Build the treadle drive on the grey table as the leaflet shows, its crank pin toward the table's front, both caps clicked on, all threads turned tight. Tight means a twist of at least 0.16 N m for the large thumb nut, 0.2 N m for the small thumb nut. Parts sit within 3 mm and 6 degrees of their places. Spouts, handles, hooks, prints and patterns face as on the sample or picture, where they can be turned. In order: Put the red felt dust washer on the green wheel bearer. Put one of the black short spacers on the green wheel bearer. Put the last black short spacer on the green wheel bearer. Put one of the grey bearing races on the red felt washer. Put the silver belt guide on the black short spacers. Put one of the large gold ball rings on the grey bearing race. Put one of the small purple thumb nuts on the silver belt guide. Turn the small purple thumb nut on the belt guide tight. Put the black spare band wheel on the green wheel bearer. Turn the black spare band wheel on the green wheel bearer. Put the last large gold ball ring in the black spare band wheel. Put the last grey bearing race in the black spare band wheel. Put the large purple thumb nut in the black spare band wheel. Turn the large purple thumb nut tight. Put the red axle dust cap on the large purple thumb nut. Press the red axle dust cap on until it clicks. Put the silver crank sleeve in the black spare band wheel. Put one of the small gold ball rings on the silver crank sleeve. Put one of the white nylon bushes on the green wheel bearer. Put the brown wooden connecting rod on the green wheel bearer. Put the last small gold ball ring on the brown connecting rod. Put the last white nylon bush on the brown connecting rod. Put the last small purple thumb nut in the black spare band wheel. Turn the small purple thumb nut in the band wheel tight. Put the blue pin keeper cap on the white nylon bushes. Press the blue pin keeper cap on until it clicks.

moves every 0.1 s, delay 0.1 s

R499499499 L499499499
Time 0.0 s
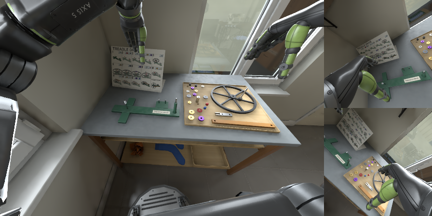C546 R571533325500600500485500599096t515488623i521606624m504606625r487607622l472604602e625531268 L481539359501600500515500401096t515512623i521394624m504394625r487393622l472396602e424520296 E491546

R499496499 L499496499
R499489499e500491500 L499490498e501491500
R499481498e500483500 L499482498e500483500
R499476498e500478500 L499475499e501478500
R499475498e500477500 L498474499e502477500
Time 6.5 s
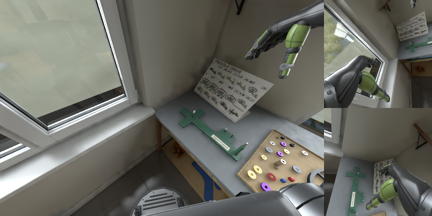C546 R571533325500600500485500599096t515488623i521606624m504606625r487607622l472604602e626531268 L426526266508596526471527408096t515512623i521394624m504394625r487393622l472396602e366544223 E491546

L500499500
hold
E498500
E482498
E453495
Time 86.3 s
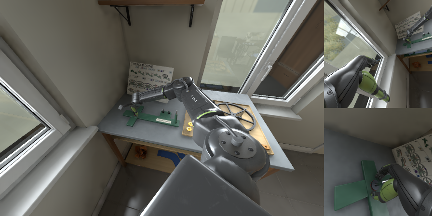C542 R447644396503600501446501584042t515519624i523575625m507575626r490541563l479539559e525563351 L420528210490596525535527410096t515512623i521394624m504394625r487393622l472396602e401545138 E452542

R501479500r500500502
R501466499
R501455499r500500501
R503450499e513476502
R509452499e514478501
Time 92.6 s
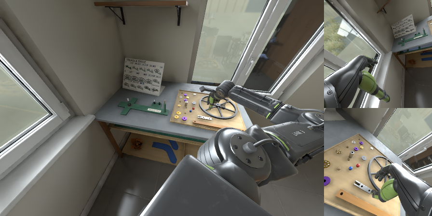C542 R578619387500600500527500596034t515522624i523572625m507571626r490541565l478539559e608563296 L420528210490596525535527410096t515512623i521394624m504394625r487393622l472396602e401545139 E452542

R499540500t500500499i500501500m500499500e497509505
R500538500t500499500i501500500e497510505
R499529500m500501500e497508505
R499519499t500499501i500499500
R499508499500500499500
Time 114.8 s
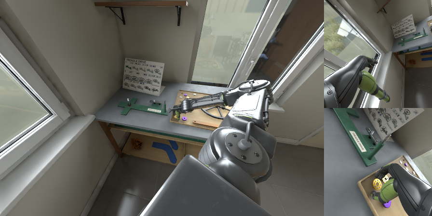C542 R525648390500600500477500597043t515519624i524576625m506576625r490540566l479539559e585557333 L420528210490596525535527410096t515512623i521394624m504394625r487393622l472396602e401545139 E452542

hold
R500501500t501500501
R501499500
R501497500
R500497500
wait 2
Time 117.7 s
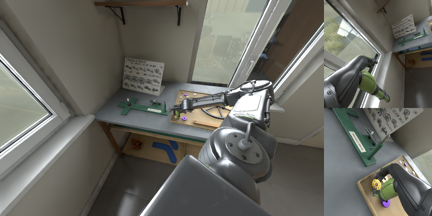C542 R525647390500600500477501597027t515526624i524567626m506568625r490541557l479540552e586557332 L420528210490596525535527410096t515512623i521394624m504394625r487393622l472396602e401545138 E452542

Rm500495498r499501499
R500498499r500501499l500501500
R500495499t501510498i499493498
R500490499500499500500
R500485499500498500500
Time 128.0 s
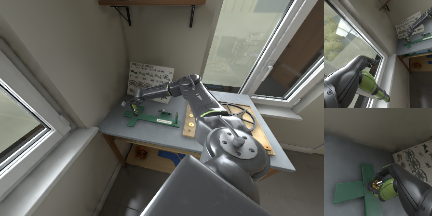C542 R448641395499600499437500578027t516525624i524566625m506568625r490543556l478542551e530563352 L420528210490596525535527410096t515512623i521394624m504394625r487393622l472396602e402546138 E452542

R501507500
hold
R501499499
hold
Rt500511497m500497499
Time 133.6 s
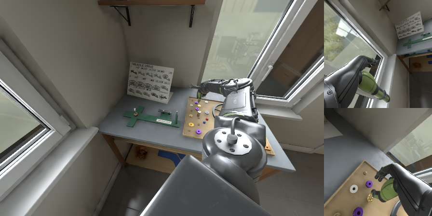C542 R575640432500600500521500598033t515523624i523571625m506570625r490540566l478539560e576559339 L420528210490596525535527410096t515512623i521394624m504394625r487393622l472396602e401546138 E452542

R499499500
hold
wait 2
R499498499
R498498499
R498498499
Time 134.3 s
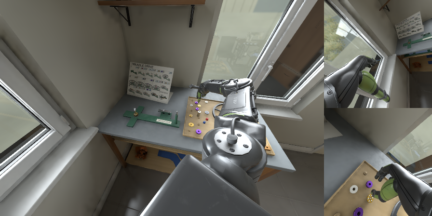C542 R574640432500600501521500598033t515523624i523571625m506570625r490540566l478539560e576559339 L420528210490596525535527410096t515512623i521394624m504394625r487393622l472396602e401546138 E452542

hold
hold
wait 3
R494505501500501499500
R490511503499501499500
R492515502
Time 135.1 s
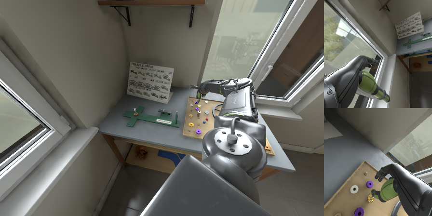C542 R572641433500600500522500598033t515523624i523571625m506570625r490540566l478539560e573560341 L420528210490596525535527410096t515512623i521394624m504394625r487393622l472396602e401546138 E452542

R497515501
R499512500
R499508499
R500503499
hold
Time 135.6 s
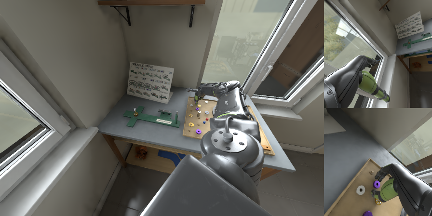C542 R571649433500600499522501597033t515523624i523571625m506570625r490540566l478539560e569564342 L420528210490596525535527410096t515512623i521394624m504394625r487393622l472396602e401546138 E452542

hold
hold
R499498500t500505500i500496500m500495500
R499497500
Rt500505500m500495500
R500498500t500504500i500496500m500495500
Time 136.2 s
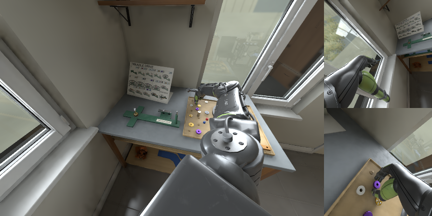C542 R571648433500600499522500597026t515527624i523568625m506566625r490540566l478539560e569564343 L420528210490596525535527410096t515512623i521394624m504394625r487393622l472396602e401546138 E452542

Rt500504500m500495500
Rt499499500i500496501m500499500
Ri500496500
Ri500495500
Ri500494500
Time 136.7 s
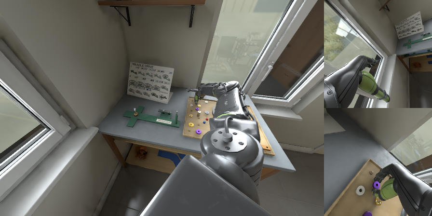C542 R572648433500600499522500597022t515526625i523562626m506565626r490540566l478539560e569564343 L420528210490596525535527410096t515512623i521394624m504394625r487393622l472396602e401546138 E452542

hold
Rt501506499i500499499m500497499
Rt501511498i499499498m500495498r500500497l501500498
Rt501509498m500496498
Rt501509498i499497499r500500497l501500497
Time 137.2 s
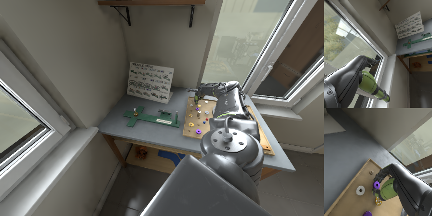C542 R572648433500600499522500597020t515528624i523561625m506563625r490540564l479539558e569564343 L420528210490596525535527410096t515512623i521394624m504394625r487393622l472396602e401546138 E452542

R499498499t501510498i499495499m500495499r500500497l501500497
R499494499r500500497
R500489499m500495498r500500497l500500498
R499480499r500500497l500500498
R498473498
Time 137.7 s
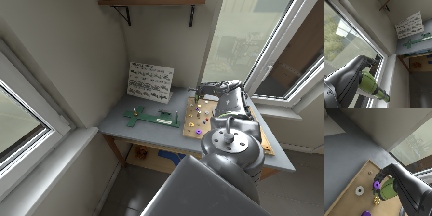C542 R572645433501600499522500598019t515528624i523561625m506563625r490540560l479539555e570563342 L420528210490596525535527410096t515512623i521394624m504394625r487393622l472396602e401546138 E452542

R491474495r500501497l500501498
R483479491
R475486488500495501500
R468493485500490501500r499501499l500501498
R459496481500488500500
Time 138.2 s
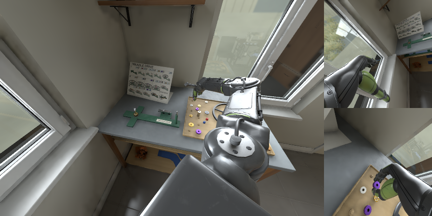C542 R561634428500600500515500599019t515528625i523561625m506563625r490541557l479541552e580557337 L420528210490596525535527410096t515512623i521394624m504394625r487393622l472396602e401546138 E452542

R453495478499488500500
R451495477499488500500r500502499l500501499
R451495477500488500500t501511497i500495498m500494498
R451495476500488500500t501510497m500495498
R450495476500488501500
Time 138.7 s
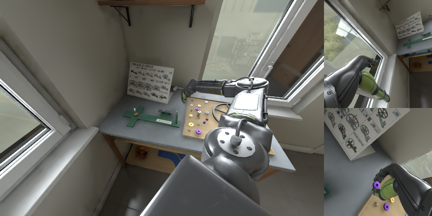C542 R538632417501600501494499600019t515528624i524560625m507563625r490543556l478542551e582556335 L420528210490596525535527410096t515512623i521394624m504394625r487393622l472396602e401546138 E452542

R450496477499488501500i499496499
R452496478499488500500
R455496479500489500500
R460496481500491500500
R471497486500493500500
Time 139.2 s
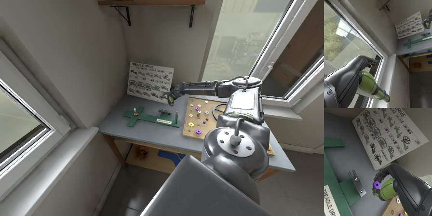C542 R512629405500600501473499596019t515528624i524561625m507563625r490543556l478542550e579556338 L420528210490596525535527410096t515512623i521394624m504394625r487393622l472396602e401546138 E452542

R481497490499495501500
R490498495
R497499499500499500500
R500499500
hold
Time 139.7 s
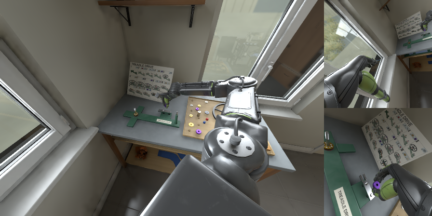C542 R505629401500600500467500594019t515528624i524561625m507563625r490543556l478542550e576557340 L420528210490596525535527410096t515512623i521394624m504394625r487393622l472396602e401546138 E452542

hold
hold
hold
R500500500
hold
hold
R500499500
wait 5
R494502498
R489504497500500499500
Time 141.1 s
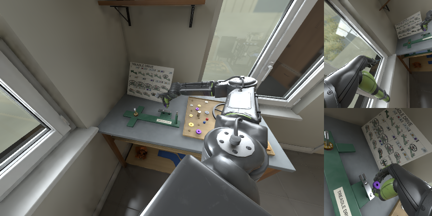C542 R505629401500600500467500594019t515528624i524561625m507563625r490543556l478542550e575557340 L420528210490596525535527410096t515512623i521394624m504394625r487393622l472396602e401546138 E452542

R487506497
R488506498501500499500
R493507499
R498508500
R500505501
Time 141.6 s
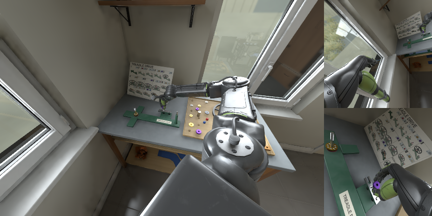C542 R500633400502600501466500594019t515528624i524561625m507563625r490543556l478542550e571559342 L420528210490596525535527410096t515512623i521394624m504394625r487393622l472396602e401546138 E452542

R501501501
R501500501
R502500501
R501500500
R501500499
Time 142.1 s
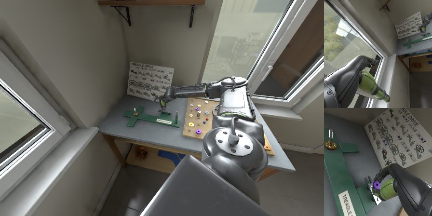C542 R500634401501600501466500594019t515528624i524561625m507563625r490543556l478542550e571559343 L420528210490596525535527410096t515512623i521394624m504394625r487393622l472396602e401546138 E452542

R500500498
hold
R499500499
R498500500
R498500501
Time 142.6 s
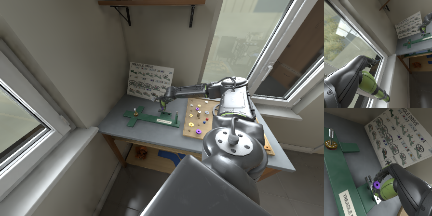C542 R500635401501600501467500594019t515528624i524561625m507563625r490543556l478542550e571559342 L420528210490596525535527410096t515512623i521394624m504394625r487393622l472396602e401546138 E452542

R499500501
R500500501
R501500501
Rt500511497i499495498
R501500500t500513497i499494498m499495498
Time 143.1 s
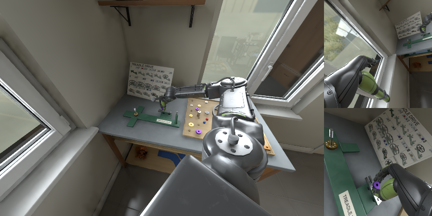C542 R500635401501600501466500594019t515528624i524560625m507563625r490543556l478542550e571559343 L420528210490596525535527410096t515512623i521394624m504394625r487393622l472396602e401546138 E452542

R500501499t500514496m499494498
R500502499i499494498
Rt500509498i499496499m500496499
hold
hold
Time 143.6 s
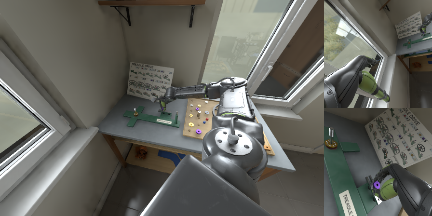C542 R500636401501600501467500594018t515528624i524560625m506563625r490543556l478542550e571559343 L420528210490596525535527410096t515512623i521394624m504394625r487393622l472396602e401546138 E452542

R500502500
R500505499
hold
R500501500
Rt501512497i499494498m500495498
Rt501513497m500494498
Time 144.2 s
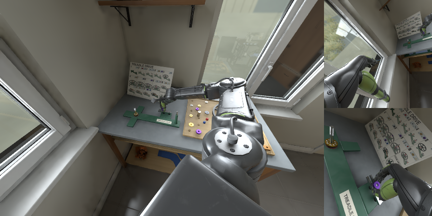C542 R500637401501600501467499594019t515528624i523560625m506563625r490543556l478542550e570560343 L420528210490596525535527410096t515512623i521394624m504394625r487393622l472396602e401546138 E452542

R500500500500502500500t501514497i499493498
R500500500500513500500
R500501500500526500500t501514496
R500501501500534500500
R501500500501538500500
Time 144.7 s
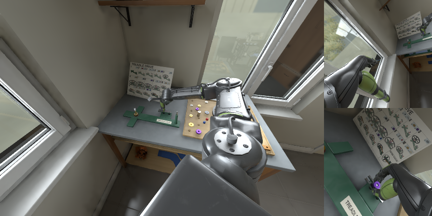C542 R500637401501600501492500600018t514529624i524560625m506563625r490543556l478542550e567561344 L420528210490596525535527410096t515512623i521394624m504394625r487393622l472396602e401546138 E452542

R501500500501537500500e473506510
R501500500501531500500
R501500499500519500500
Rt502508498i499496498m500494498
Rt502509498
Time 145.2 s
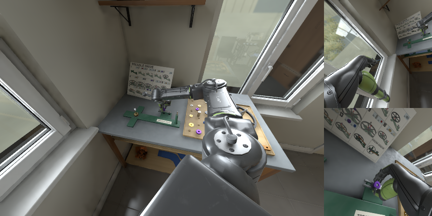C542 R500638401501600501543499590018t514529624i524560625m506564625r490543556l478542550e556564348 L420528210490596525535527410096t515512623i521394624m504394625r487393622l472396602e402546138 E452542

Rt502511497i499495498
Rt502513497i499493498m499492497
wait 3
Rt501506499i499497499m500496499
Rt500500499i499500500m501500500
Rt500498500i500502500m500502500
Rt500496500i500504500m500504500
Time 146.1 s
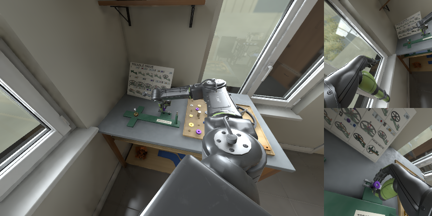C542 R500638401501600500543499590020t515528624i524561625m506564626r490543556l478542550e556564348 L420528210490596525535527410096t515512623i521394624m504394625r487393622l472396602e402546138 E452542

Rt500490500i500513500m499510500r500499502l500499501
Ri500514500m500510500r500500504l501498505
Rt500495500i500510500m500506500r500499504l500498504
Ri500503500r500498506l501498506
Rr500498505
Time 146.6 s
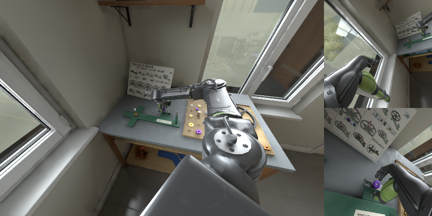C542 R500638401501600500543499590041t514519624i524575625m506575626r490542560l478540554e556564348 L420528210490596525535527410096t515512623i521394624m504394625r487393622l472396602e402546138 E452542

Ri500499500r500500503l501499504
Rr500500502
Rm501500500r500500502
R493499502
R479500505500500501500r500499501
R479500499500496501500
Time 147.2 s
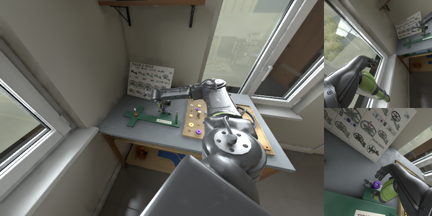C542 R498638402501600500543499590040t514519624i524575625m507575626r490541565l479539559e552565349 L420528210490596525535527410096t515512623i521394624m504394625r487393622l472396602e401546138 E452542

R494500486500488500500
R514499480500483500500
R529499484500482500500
R536500493499483500500m498495499
R531500504499482500500m498491498
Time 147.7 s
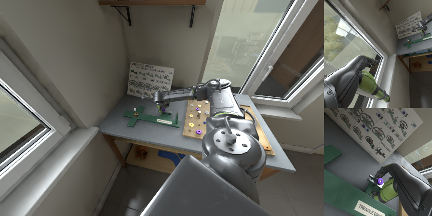C542 R500638396501600501522499598045t514519624i525576625m508582627r490540566l479539559e563563346 L420528210490596525535527410096t515512623i521394624m504394625r487393622l472396602e402546137 E452542

R516500515499483500500i498493499
R496499525500485500500i499497500m500499500
R480499521500489500500m500501500
R470499509500495500500e479502510
R469499495t501500500i500501500e480501509
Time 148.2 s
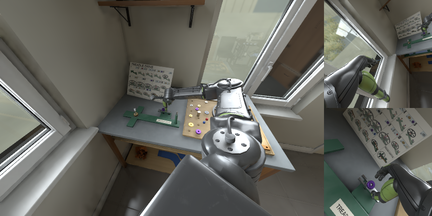C542 R502638405501600500492500600042t511517624i524574625m506574625r490540566l479539559e565561345 L420528210490596525535527410096t515512623i521394624m504394625r487393622l472396602e401546138 E452542

R473498482
R490500477t504504500
R507500479t501501500
R521499487500500500500
R530499496
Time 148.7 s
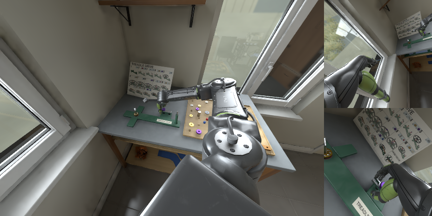C542 R496638397501600500492500600040t516519624i524575625m506574625r490540566l479539559e565561345 L420528210490596525535527410096t515512623i521394624m504394625r487393622l472396602e402545138 E452542

R535500504m499495499
R528500509m499490499
R514500516i498493499
R494499522i499497500m500499500
R478499518i500499500m500501500
